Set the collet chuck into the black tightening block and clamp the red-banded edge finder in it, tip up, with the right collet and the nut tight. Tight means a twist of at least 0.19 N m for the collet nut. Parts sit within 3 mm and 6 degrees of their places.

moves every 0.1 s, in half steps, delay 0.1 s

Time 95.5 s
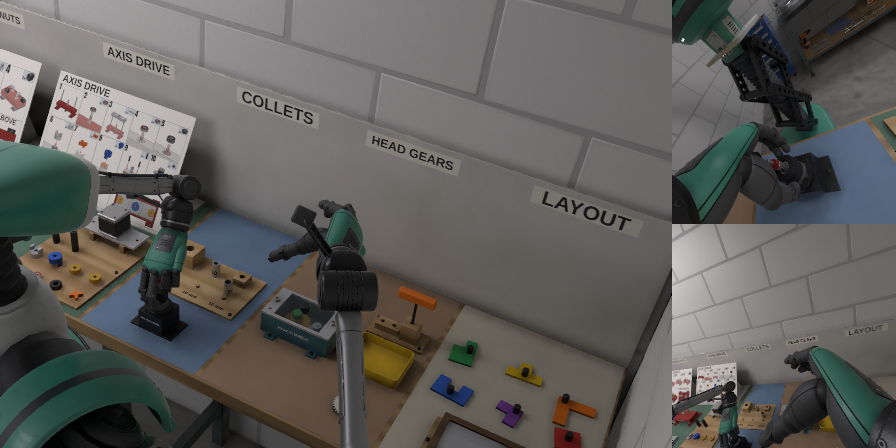C534 R502668485444552564560473575096t515488623i521606624m504606625r487607622l472604602e515694363 L436765559499600500521500598043t515483624i524424625m506424625r490460562l478460556e377695542

Lr500500502
Lr500500502
Lr500500502l501500501
hold
hold
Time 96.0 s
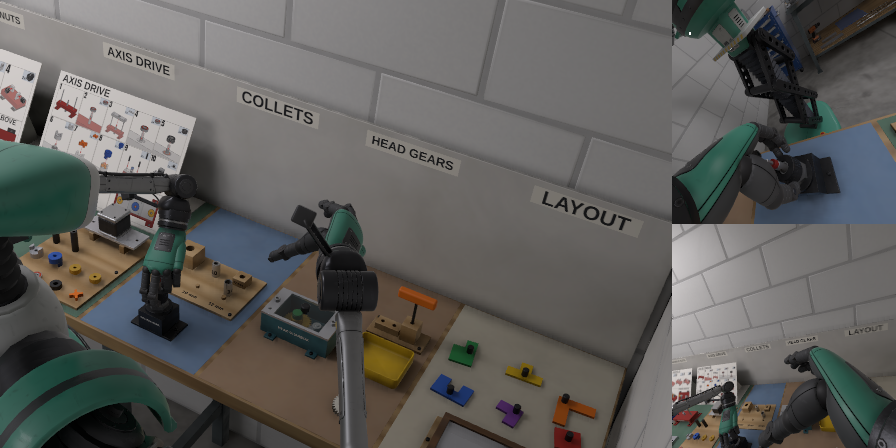C534 R502668485444553564560473575096t515488623i521606624m504606625r487607622l472604602e515694363 L436765559500600500517500599043t515482624i524424625m506424625r490459566l479460559e376695542

L497500499l500501501
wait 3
Lt500495500i500504500m500504500
hold
Lt500495500i500504501m500504500
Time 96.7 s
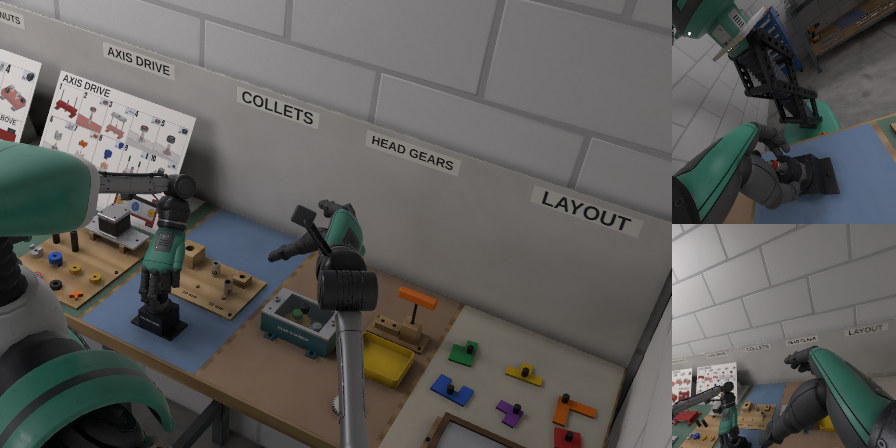C534 R502668485444553564560473575096t515488623i521606624m504606625r487607622l472604602e515694363 L435765559500600500517500599042t515482624i524425625m506425625r490460566l478461560e376695542

Lt500501500i500504501m500504501
Li500504500m500504500
L499498498i500506500m500505500
Li500506500m500501500
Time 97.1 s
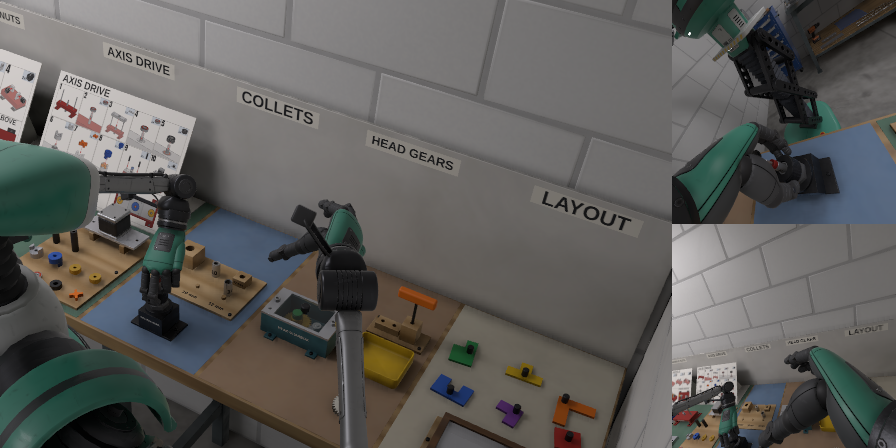C534 R502668485444553564560474575096t515488623i521606624m504606625r487607622l472604602e515694363 L435765559500600500517500599036t515481625i524430626m506430626r490460566l478461560e376695542

hold
Li500506500
Lt501488498i499505498m500507498r500500499l501499499
Lt501479495i498509497m499511496r500500497l501500497
Lt502477495i498510496m499511496
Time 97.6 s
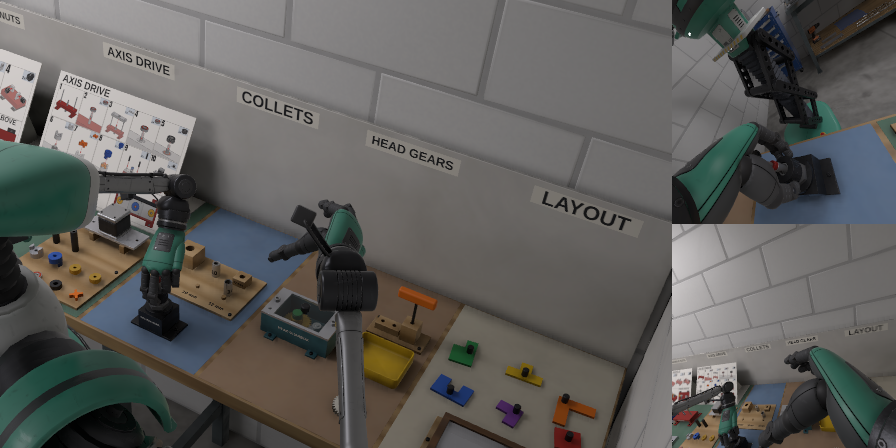C534 R502668485444553564560473575096t515488623i521606624m504606625r487607622l472604602e515694363 L435765559500600500517500599033t515481625i525435626m506431626r490460566l479461560e376695542

L500500500500504500500t502475493i498512496m499512495r500500497l501500497
L502498499500516500500t502476494r500500497l501500497
L502498499501528502500
L502498499500532500500m500511496r500500497l500500498
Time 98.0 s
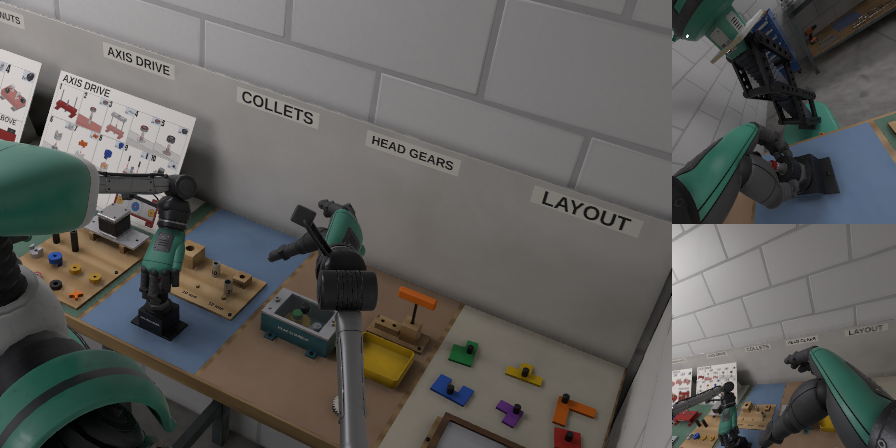C534 R502668485444553564560473575096t515488623i521606624m504606625r487607622l472604602e515694363 L435765559500600500521500598030t516479624i524436625m506433625r490460562l479461556e377695542

L502498499500532500500t500473492i498513495m500512495r500500497l500500498
L502498499500532500500t498470491i498515495m500513495l500500498
L502498499500534500500t498467489i497517494m500514494r500499497l500499498e519494503
L501498497500534500500t497467489
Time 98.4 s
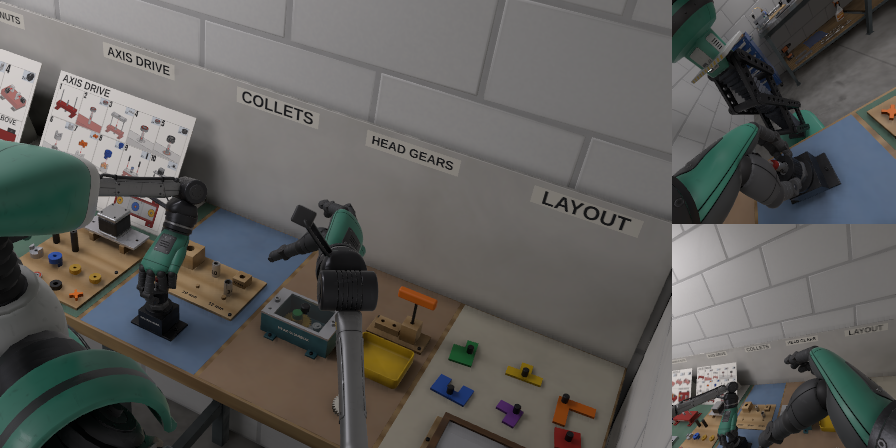C534 R502668485444553564560474575096t515488623i521606624m504606625r487607622l472604602e515694363 L435765559500600500543500590029t519479624i524435625m505434625r490460559l479461553e380696542

L503498497500532500500t496467489l500499499
L503498497500532500500t494467489i498518494r500499499l500499499
L503498497500528500500
Lt492468489r499499499l500499499
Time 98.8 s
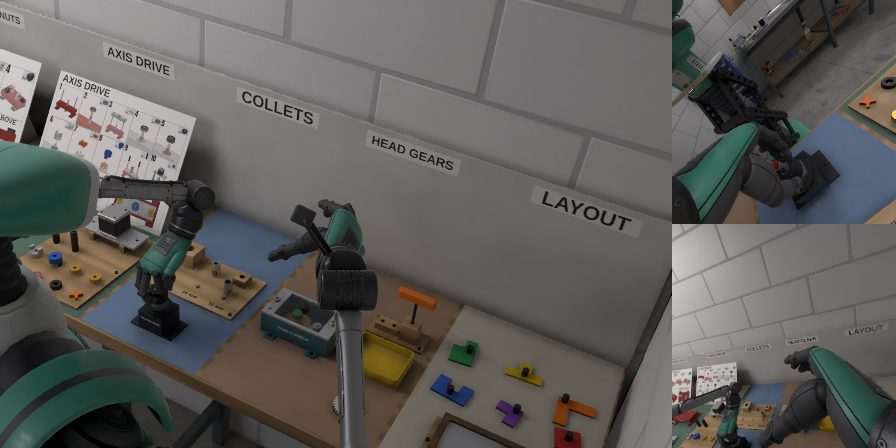C534 R502668485444553564560474575096t515488623i521606624m504606625r487607622l472604602e516694363 L435765559500600500562500579029t521478624i523434625m505435625r490459557l478460552e383695542

L503498497500506500500
Lt490468488m501513495r499499499
hold
L503498497500500500500t495482495i499510497m500507497
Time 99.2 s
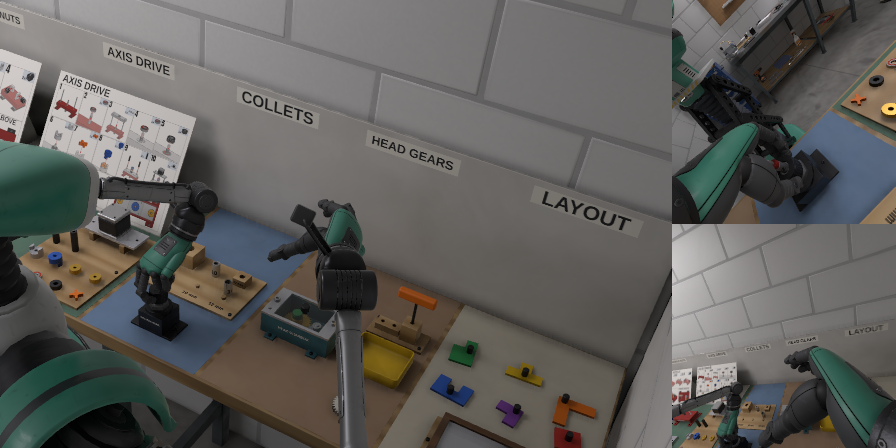C534 R502668485444553564560473575096t515488623i521606624m504606625r487607622l472604602e516694363 L435765559500600500567500574029t521478624i523434625m505434625r490458556l478459551e383695542

L503498497500496500500t499498500i500501500m499501500
L503496497500494500500t500501500i500499500m499499500r500501500
L503494497500494500500t500501500i500498500m500499500
L501490497t499501500i500498500m500498500
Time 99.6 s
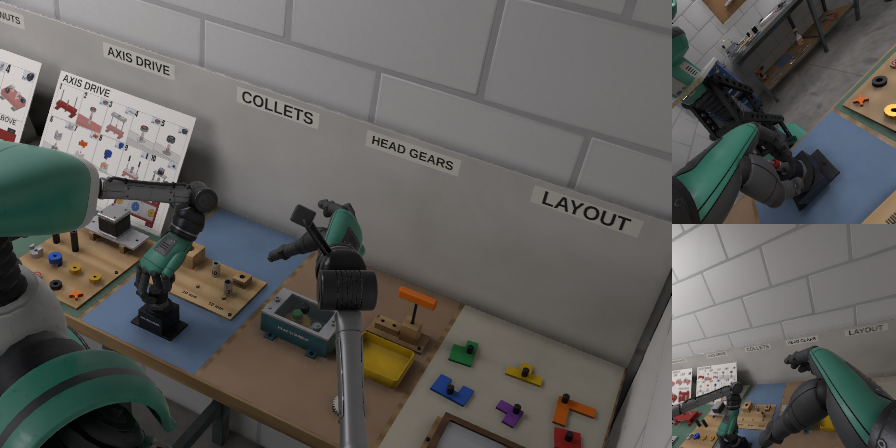C534 R502668485444553564560473575096t515488623i521606624m504606625r487607622l472604602e516694363 L436765559500600500565500576032t522480624i524433626m505433625r490458556l478459551e383695542

L500484500t499502500i500498500m500497500
L500474500t497506500i500491500m500491500r500500503l500501501
L499464498t495508500i500489500m500489500r500501503l501502505
L499452498t495505500m501491500r500501507l500501504
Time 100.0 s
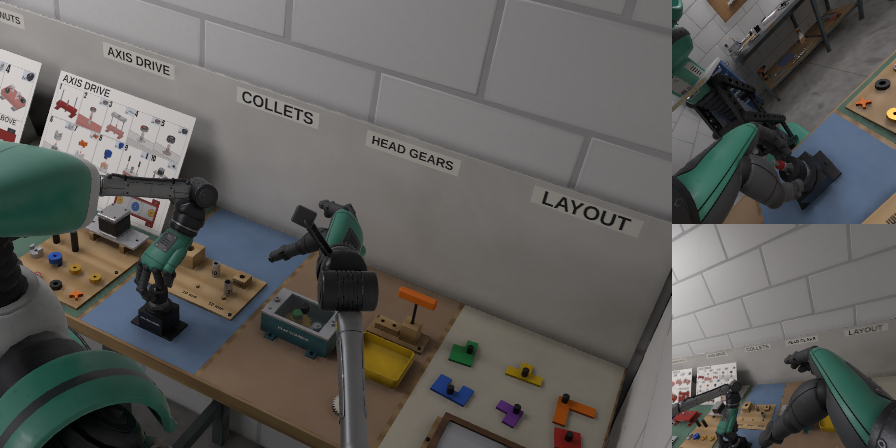C534 R502668485444552564560474575096t515488623i521606624m504606625r487607622l472604602e516694363 L436762559499600500564500577039t521483624i524429626m505429625r490459556l478459551e383694542

L500438500t496501500m501495500l501502504e492470508
L499430498505494496500r500501504l501501504e481458511
L498430494513486490500r500500502l501501504e455458507
L492436491520478485500t499499500r500500502l500499503
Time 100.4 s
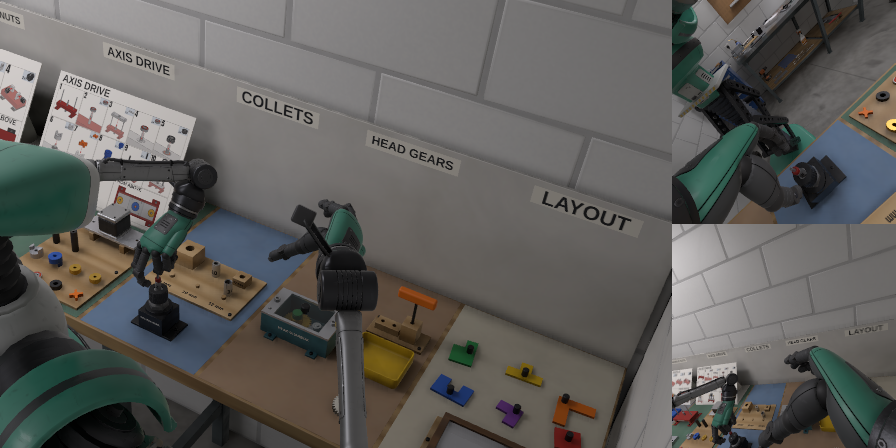C534 R502668485444552564560473575096t515488623i521606624m504606625r487607622l472604602e515694363 L436750559501600502563498578052t516488625i524420626m506420625r490460563l479461556e380688544

L490440487522476482500r500500502l500500501
L488444483522476482500r500500502l500500501
L486448478522476480500
L484452474521476478500
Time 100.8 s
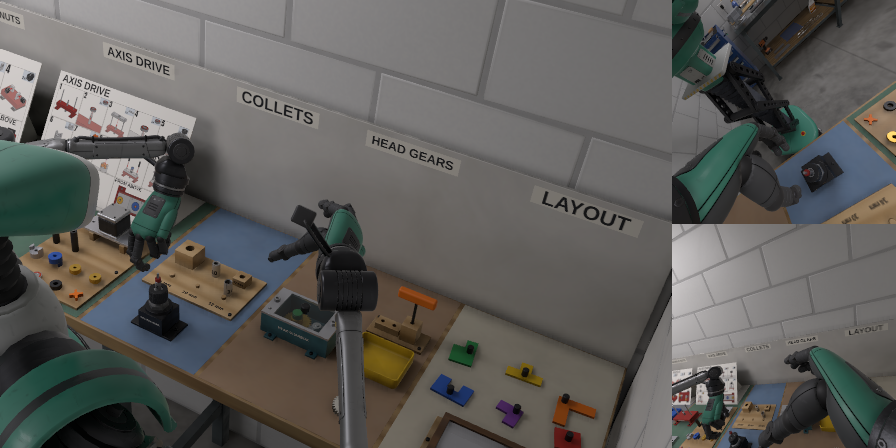C534 R502668485444552564560473575096t515488623i521606624m504606625r487607622l472604602e515694363 L435737557511598518548479585052t515487624i524420626m506420625r490460566l478461559e366682544

L481458471520476476500
L479462468518478477500
L478468464516480478500
L481476471512484482500
